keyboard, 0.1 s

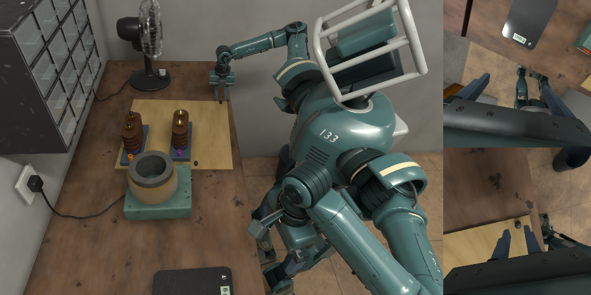R 46 796 1089, 0 100 -1, 100 0 3, 29. L 158 569 274, 0 100 1, -30 -1 95, 110. Base. Camera 1747, 5 72 69, 100 -6 0

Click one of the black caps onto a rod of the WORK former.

R> d1 f7 w1
